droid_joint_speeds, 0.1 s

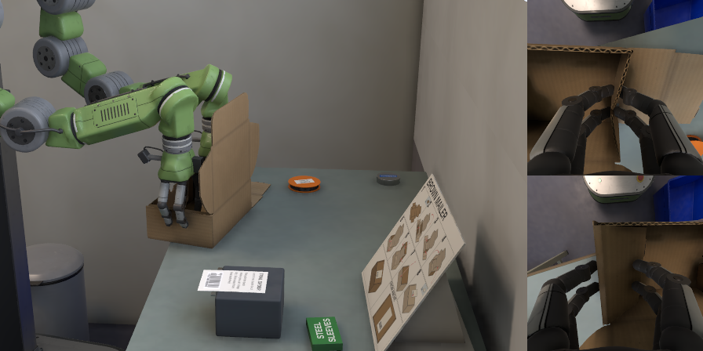R joints -10 -19 77 50 55 -135 -25, 481 -110 840, 1 8 -100, 6 99 8, 48, tips 18 -31 147, 18 33 146, -18 33 147, -18 -31 146. L joints -15 -12 63 57 49 -134 -29, 494 88 818, 4 0 -100, 6 100 0, 0, tips 18 6 146, 18 -7 145, -18 -9 145, -18 4 145. Torso joints 664. Base. Camera 1072 -1578 1519, -25 90 -35, 96 27 0

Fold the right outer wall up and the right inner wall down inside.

[-0.06, 0.03, -0.07, -0.03, -0.14, 0.01, 0.01, 0.71, 0.000, 0.061, -0.021, 0.000, -0.084, -0.011, 0.000, -0.076, -0.020, 0.000, 0.074, -0.023, -0.01, -0.03, 0.03, 0.01, 0.01, -0.02, 0.03, 1.00, 0.000, 0.000, 0.000, 0.000, 0.000, 0.000, 0.000, 0.000, 0.000, 0.000, 0.000, 0.000, 0.000, 0.000, 0.000, 0.00]
